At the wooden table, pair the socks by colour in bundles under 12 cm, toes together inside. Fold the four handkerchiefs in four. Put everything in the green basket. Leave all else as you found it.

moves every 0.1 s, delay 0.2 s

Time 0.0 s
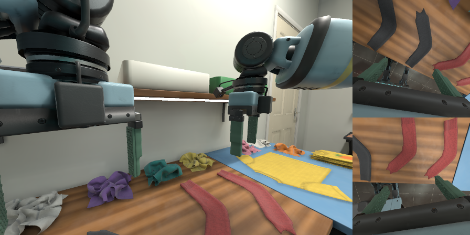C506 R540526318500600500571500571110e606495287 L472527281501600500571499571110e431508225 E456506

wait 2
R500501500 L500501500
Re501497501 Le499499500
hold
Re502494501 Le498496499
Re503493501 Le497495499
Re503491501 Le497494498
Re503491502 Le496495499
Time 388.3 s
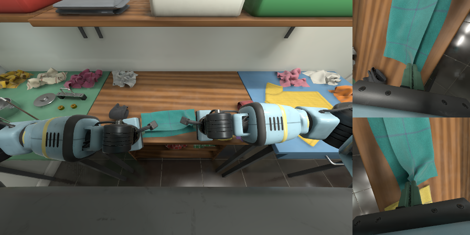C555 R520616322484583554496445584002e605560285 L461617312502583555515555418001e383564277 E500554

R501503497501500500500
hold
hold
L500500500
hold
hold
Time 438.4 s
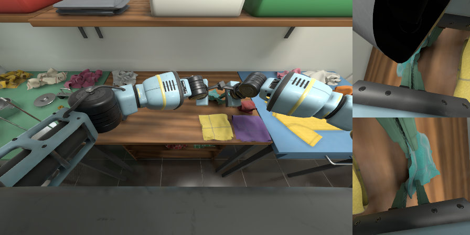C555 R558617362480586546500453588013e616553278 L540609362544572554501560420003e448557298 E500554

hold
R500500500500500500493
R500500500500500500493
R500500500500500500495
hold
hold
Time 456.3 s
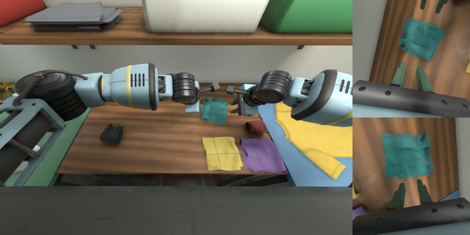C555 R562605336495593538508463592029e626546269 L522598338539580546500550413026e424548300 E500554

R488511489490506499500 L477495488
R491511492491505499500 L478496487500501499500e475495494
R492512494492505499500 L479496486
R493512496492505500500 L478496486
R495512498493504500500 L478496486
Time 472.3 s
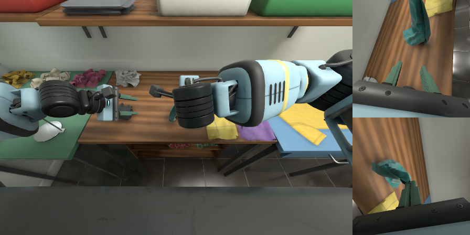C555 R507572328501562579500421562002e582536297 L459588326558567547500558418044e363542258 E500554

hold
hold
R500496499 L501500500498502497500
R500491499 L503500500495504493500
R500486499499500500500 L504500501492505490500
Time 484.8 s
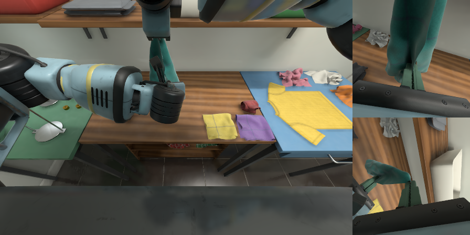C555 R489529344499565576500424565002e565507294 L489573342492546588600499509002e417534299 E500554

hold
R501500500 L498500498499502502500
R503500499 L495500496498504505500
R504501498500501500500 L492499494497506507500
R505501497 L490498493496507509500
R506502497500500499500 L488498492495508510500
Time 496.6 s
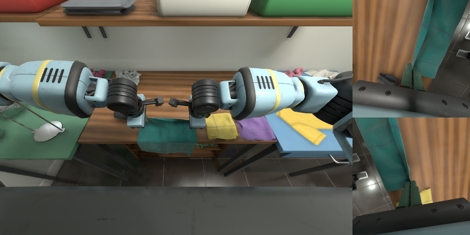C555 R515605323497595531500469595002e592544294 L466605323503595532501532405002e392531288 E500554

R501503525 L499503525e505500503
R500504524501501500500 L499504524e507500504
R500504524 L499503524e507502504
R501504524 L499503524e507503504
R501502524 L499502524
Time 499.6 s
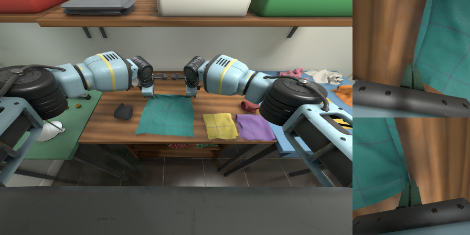C555 R515617371497596527500473596002e567552299 L467619370504597524500524403002e418545299 E500554

hold
L499499500500499500511
hold
L500499500500500499500
hold
hold
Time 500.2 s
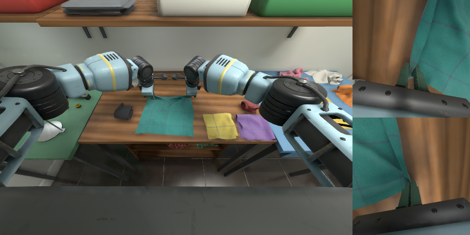C555 R516617372498596528501472596002e567552299 L466619370503597524501524403013e418545299 E500554

R499500500 L500500500
L498500500
L495501500
L493501500
L492500500
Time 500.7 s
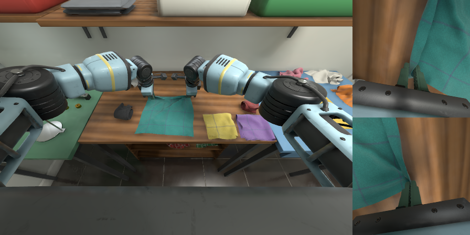C555 R516617372498596528501472596002e567552299 L465619371504597524501524403013e417545298 E500554

L492500500
L493500500
L494500500
hold
L499500500
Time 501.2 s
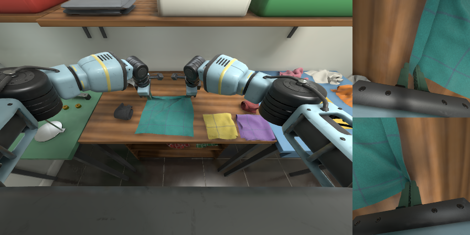C555 R515617372497596528501473596002e567552299 L461619371504597524501524403013e414545298 E500554

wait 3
L500500500500500500494
L500500500500500500494
L500500500500500500495
hold
hold
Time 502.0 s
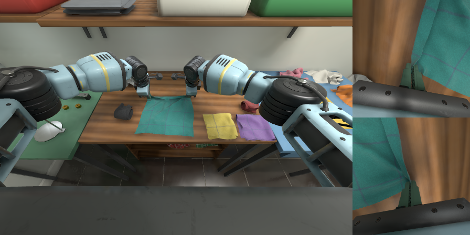C555 R516617372498596528501473596002e567552299 L461619371504597524501524403003e414545298 E500554

L500500500500500500495
hold
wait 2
L500500499
hold
L500500499
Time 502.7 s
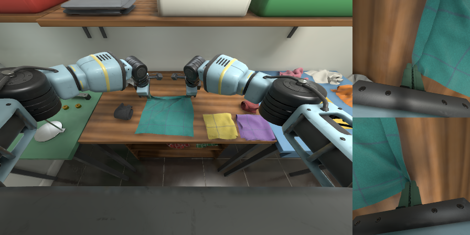C555 R515617372498596528501473596002e567552299 L461619370504597524501524403002e413545298 E500554

hold
L500499500
hold
L500499500
hold
hold
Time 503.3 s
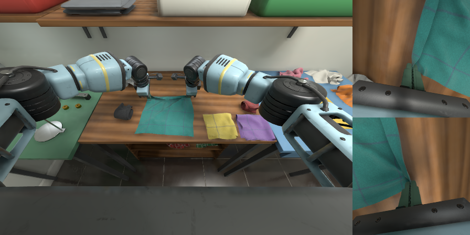C555 R516617372498596528501473596002e567552299 L461618370504597524501524403002e413545298 E500554

R502497497501500501500 L500496500502500500500
R504493494502500502500 L500492500504500499500
R506489491503500503500 L499487499506500498500
R505487488504500503500 L499484498506500498500e485487496
R504484487505500502500 L499482497506500499500
R503482487505501501500e521488497 L499481495507500500500
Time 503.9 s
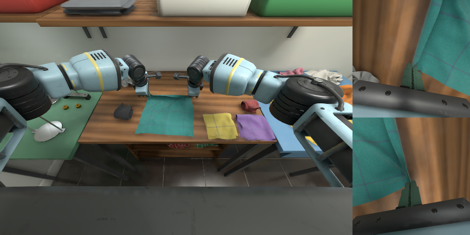C555 R517613368494594532502468595002e577550298 L461613370506595532502532405002e408541296 E500554

R502480488505502500500e516486497 L498479492507500500500
R501479488505502500500e514487497 L497478489505501500500
R500479488504502500500 L497479487504501500500
R500481488503503499500 L497483484504501501500
R500484485502503499500 L497485483502501501500
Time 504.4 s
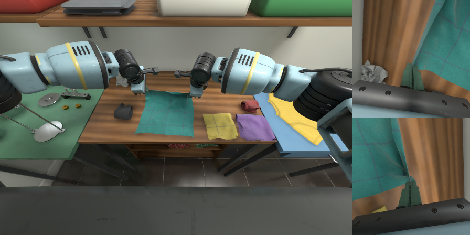C555 R517602361493591541505459591002e586544296 L461602365508591542501542409002e399533292 E500554

R500487483 L497488482
R500489480 L498490479500501500500
R499491478500501500500 L497491478
R499493477 L497492477e487492491
R499495476500501499500 L497495476e489493492
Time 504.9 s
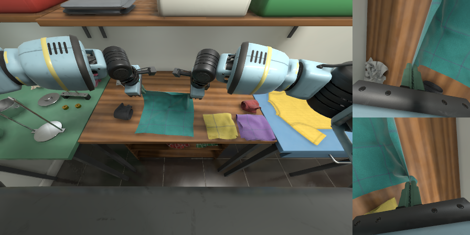C555 R517595350494590544507457590002e590540295 L460595354509589544499544410002e392529288 E500554

R499498476 L497499476500501501500e489495492
R499502477500501500500 L497503477
R499506477500502500500 L497505477
R499509477e503501499 L498508477500501500500
R498510478501501499500e501501500 L497510478501501500500
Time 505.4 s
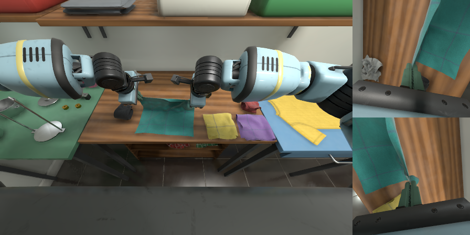C555 R516594337496589544509456589002e593540294 L459594341509589544498544410002e386527284 E500554

R498511478 L497512478502500501500
R499513479502500500500 L497514479
R499513482502500500500 L498514481501500500500
R499514483502501500500 L499515483502500500500
R499516484 L498516485502500500500
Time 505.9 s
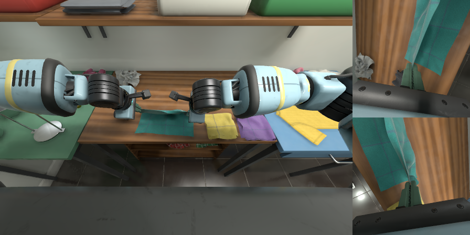C555 R515600326496588547509453588002e593543294 L458600329509588546497547412002e381531281 E500554

R499518485502500500500 L498518486503500500500e499508499
R499519487503500499500 L498519487503500500500e499510499
R500518489503500499500 L499518489502500500500
R500517490502500500500 L499517491502500500500
R500513493502500500500 L499513494502499500500
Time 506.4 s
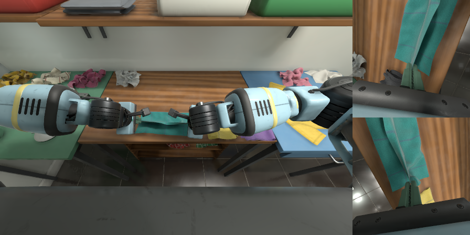C555 R514610318497586551509450586002e592549294 L457610322510586550497551414002e380537280 E500554

R500510496 L499510496502499500500
L499505498
hold
L500500500
L500500500
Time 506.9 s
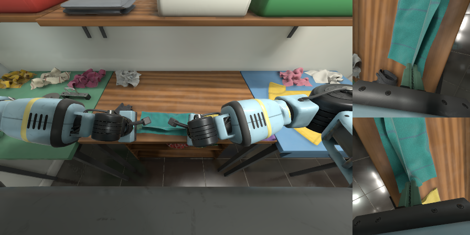C555 R514615316497585552509448585002e591553294 L457615320510584553498553415002e380541280 E500554

R500500499
R500500496501501500500 L499500497
R499500493502501500500 L498500494501500501500
R498501490503500499500e494499503 L497500492502500501500
R497501489503500499500e492501503 L497501492502500500500
R498502491e494504501 L498503493
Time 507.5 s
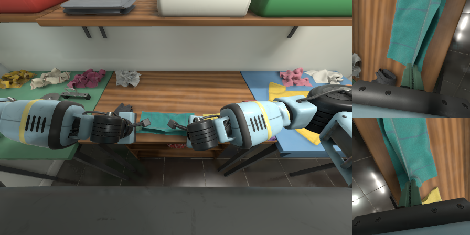C555 R514615313497584555510446583002e589553294 L456614317509584554498554416002e379541279 E500554

R499503494501501500500 L499504496501500500500
R500505497 L499505498
R500507500 L499506500
R500506502 L500506502
R501505502 L500506502
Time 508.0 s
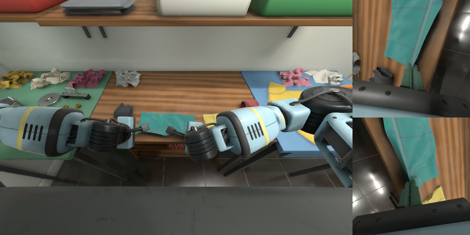C555 R513617311498583556511444582002e588555294 L456617315510583555498555417002e378544278 E500554

R501503501
hold
hold
R500499501500500499514 L500499502500499501514
R501499502 L500498503
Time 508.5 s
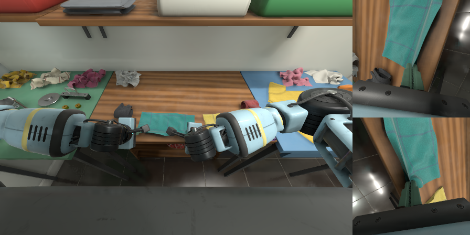C555 R513618311498583556510444582002e588556294 L456618316510583555498555417002e379544278 E500554

R500498504 L500497504
R500497504 L500498503
L500499502
hold
hold
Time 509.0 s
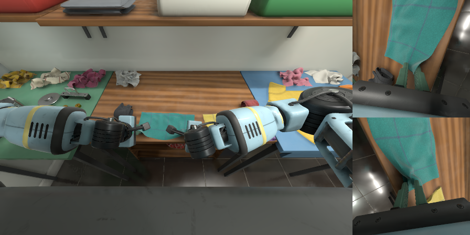C555 R513617313499583556510444582016e588555294 L456617317509583555498555417016e379544279 E500554

hold
R500499494 L500499494
R499498488 L500498488e496498498
R499495486 L499495486e497496498
R499492487 L499491487
R499486491 L499486491
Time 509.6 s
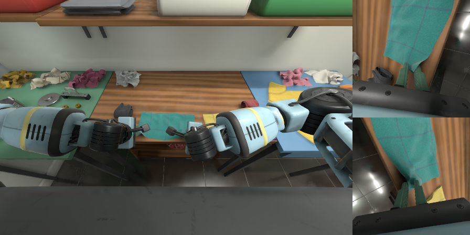C555 R513617309499583556510444582016e587555294 L456617314509583555498555417016e378543278 E500554

R499481495 L499481495
R500482497 L500483497
R500487499e500490502 L501487499
R500493500e499494501 L500493500
Re500496501
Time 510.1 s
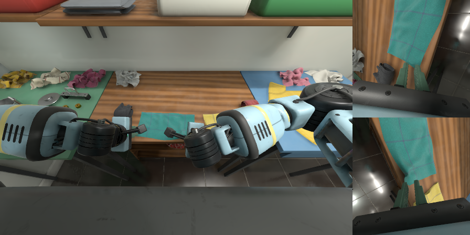C555 R513608306499583556510444582016e587551295 L455608310509583555498555417016e377539277 E500554

L500500500
hold
R500499501
R500498504499498499500 L501499500500499499500
R500497507498495497503 L502498500499496498503
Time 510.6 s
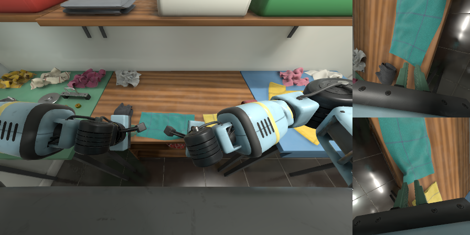C555 R513607306499583556510444582016e586550296 L455607310509583555498555417016e377538277 E500554

R500496510497493495500 L503497500497494497500
R499495513496491494505 L504497501496492497500
R498495515495489493500 L505497501496491497500
R499494516495489492500 L506497501496490497505
R498494516495488492500 L506497501496490496500e507496507
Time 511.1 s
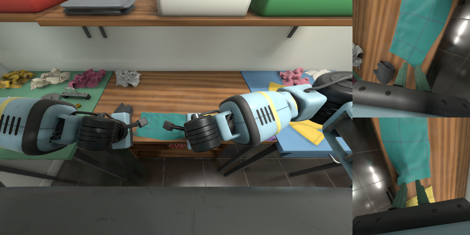C555 R512605312499586551492449586021e588545296 L457606311506585552511551415019e379538279 E500554

R497495515495488493504 L506497501496490496500
R497496514495488493500 L506497500496489496500
R496497514495488493500 L506498500496489496504
R496497513494488494500 L506499501497489496500
R496497512494488494505 L507499501497489496500
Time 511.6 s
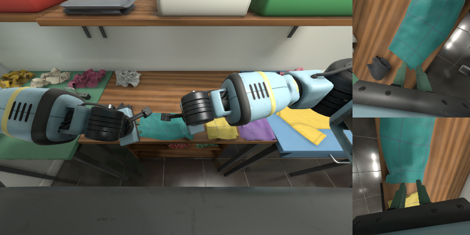C555 R511602320501591542466461585025e586539297 L460604311503589546532543415028e383538283 E500554

R495498512495488495500 L508498501497489496500
R495499511495488495500 L508499501497489496504
R495499510495488496500 L508500501497489495500
R494499510495488497504 L507500502498489495503
R494499509494488497500 L508499502498489496500
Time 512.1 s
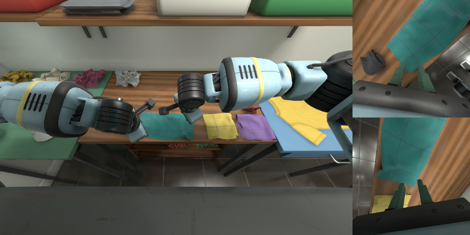C555 R508601326502595532444474578030e582536297 L465604311501591541552534422032e388539286 E500554

R494499508494488498503 L508500501497489496503
R494500507494487499500 L509500502498488495500e508501505
R493501507494486499504 L510501502498487495504e510501506
R490502507493486499500 L511501502498486495500
R489503506493485499504 L512501502498485495503
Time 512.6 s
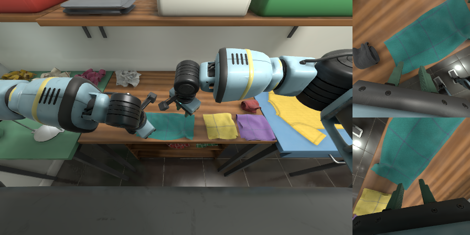C555 R504601331498598521425485564041e579537298 L469604313500593537572526435042e393541289 E500554

R487503505493484499500 L513501503498484494500
R486503505492484499503 L514503503498483494504
R485504505492483499500e478503503 L515503504499483494500
R485505505492483499504 L515503504499483494503
R486505505493484499500 L514503503498484494500
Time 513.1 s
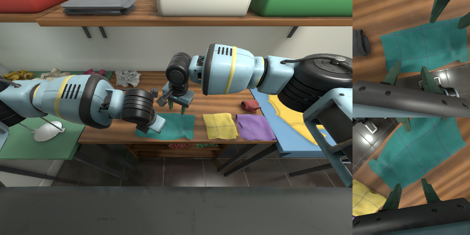C555 R497603333496600505409494540048e569539300 L477605314499594534590515460049e400545293 E500554

R486505504493484500503 L513504503498485494504e511506504
R487506503494486500500 L512505503499486494500e510505503
R489507503495488499504 L512505502499488495504
R491508503496490499500 L509506502499490496500
R493509502497492500503 L507507502499492497500
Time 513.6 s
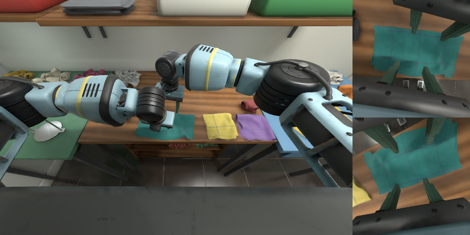C555 R490606336498600491401499514059e556543300 L484607316501595531599504487060e406549295 E500554

R495509501498495500500 L505507501500495498500
R498511501499497500500 L503509500500498499500
R499516500 L501514500
R500519500 L500517500500500500503
R500517500 L500516500
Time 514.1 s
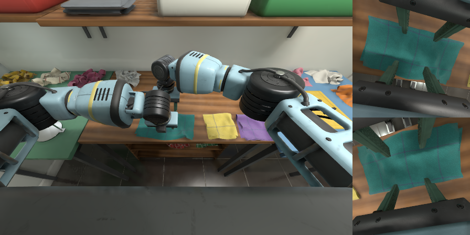C555 R487613336499599487400499504062e550548299 L486612316501596530600500495060e409553295 E500554

R500512501 L500512500
L500506500
R500502500
L500500500
hold
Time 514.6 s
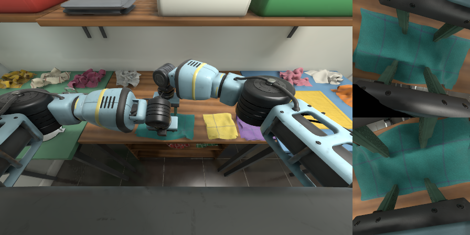C555 R487618336499599488400499505062e550551299 L487618316501595530600500495063e409557294 E500554

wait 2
R500501500 L500501500
R500503499 L500503501
R500504499 L500504501
R500504500 L500503501
R500504500 L500503501
R500504499 L500503501
R500504499 L500503501
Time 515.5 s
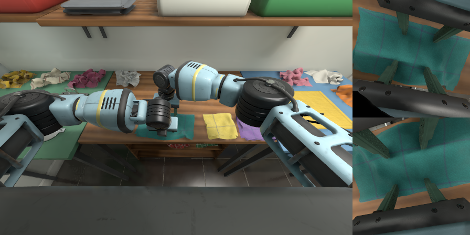C555 R487620336499599488400499505062e549552298 L486619317501595530600500495063e409557294 E500554

L500503501
R500504499 L500504501500500500497
R500504499499500500494 L500504502500500500494
L499504501
hold
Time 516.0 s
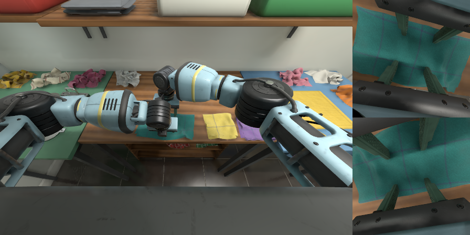C555 R487620336499599488400499505062e549552299 L487620317502595530600500495057e409558294 E500554

R500505500
R500504500500500500494 L499504501500499501494
hold
R500504500499500500495 L499504501499500500494
hold
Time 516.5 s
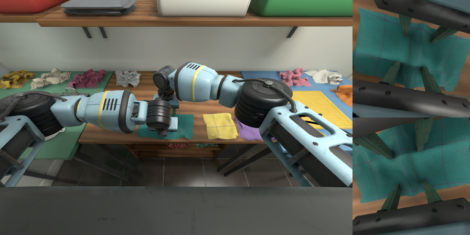C555 R487620336499599488400499505051e549552299 L487620317501595530600500496051e409558295 E500554

R500504500500500500494 L498504500500500501495
hold
R501504500499500500494 L499504500500500500494
hold
R500504499500500500494 L499504501499500501494
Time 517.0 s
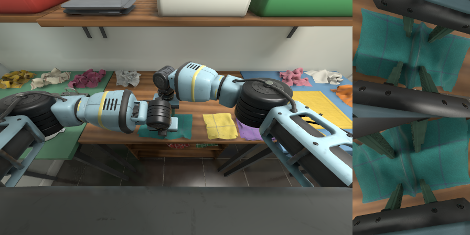C555 R487620336499599488400499505035e549552299 L487620317501595530600500495035e409558294 E500554

hold
R500504500499500500494 L499504500500500500494
hold
R500504500500500500494 L498504500500500500494
L499504500
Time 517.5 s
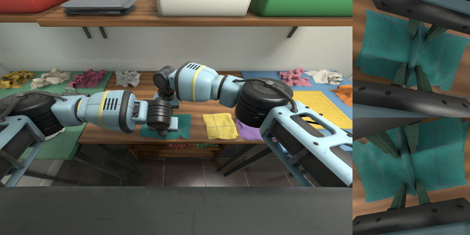C555 R487620336499599488400499505024e549552299 L487620317502595530600500495024e409558294 E500554

R501504500499500500494 L500504500499499501494
hold
hold
L499504500
R500504499500500499493 L499504500500500500493
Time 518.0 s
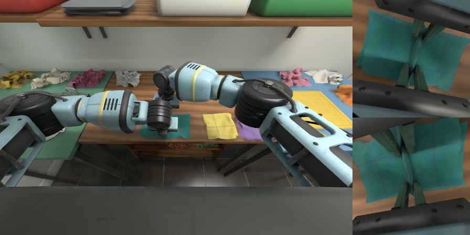C555 R487620336499599488400499504013e549552299 L487620317501595530600500496013e409558294 E500554

R500504499500500499493 L499504500500500500493
hold
L500505500
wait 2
L500504500
hold
R500504500
hold
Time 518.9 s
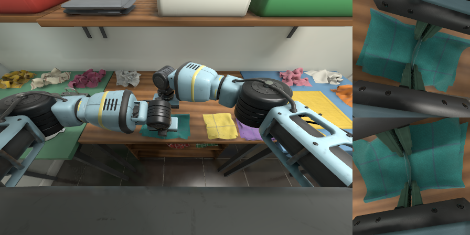C555 R487620336499599488400500504005e549552299 L486620318501595530600500496003e409558294 E500554

hold
hold
hold
hold
L500505500
hold
hold
L500504500
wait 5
L500505500
hold
L499504500
hold
hold
L500505500
L500505500499500500495
hold
L500504500
hold
hold
hold
hold
L500505500
hold
hold
L500504500
hold
hold
hold
L499505500
hold
hold
L500504500
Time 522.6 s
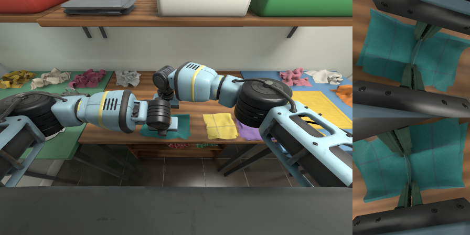C555 R487620336499599488400500504005e549552299 L487620318501595530600500496002e409558294 E500554

hold
hold
L499505500
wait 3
L500504500
hold
hold
R500499500 L499499500
R500494500 L499493500
R500486501500500501495 L500485500
R501479500 L501479499
R501475500500500500500 L500475499499500500500
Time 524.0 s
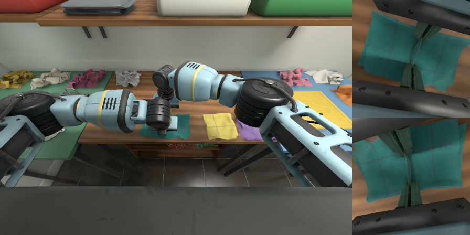C555 R487618336499599488400500504003e550551299 L486618317501596530600500496002e409557294 E500554

R500474500 L500474499
R499473500 L500474499
R500474498 L501474498e500484503
R501474497500499500500e503483501 L501473497e502482504
R501474496 L501474495500499500500
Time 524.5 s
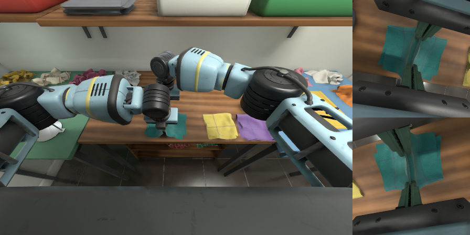C555 R487604336499599488400499504002e552544300 L487604317501596529600500496002e408550296 E500554

R500474496500499500500 L501474495
R500474497 L502475496499498500500
R501477497499498500500 L502477497
R501480498 L502480498500498500500
R501486499500499500500 L502485498
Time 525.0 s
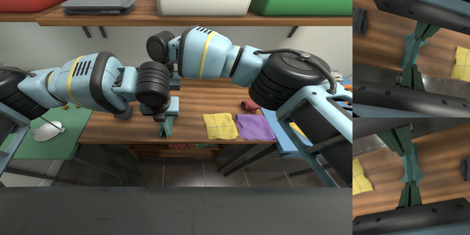C555 R488589334499599488400499502002e554536300 L487589315501596529600500498002e410542297 E500554

R501490499 L502489499500499500500
R501495499500499500500 L501495499
hold
hold
hold
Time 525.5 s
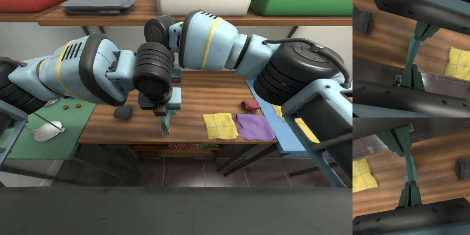C555 R488583333499599487400499500002e554533300 L488583314500596529600500500002e411540297 E500554

hold
hold
hold
hold
hold
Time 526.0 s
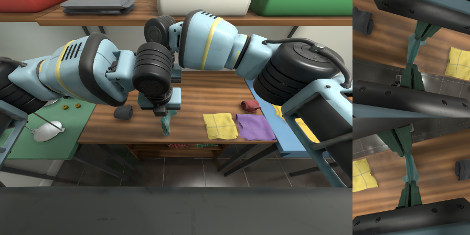C555 R488584333499599487400499500002e554533300 L488583314500596529600500499002e411540297 E500554

L500500500
hold
hold
hold
hold
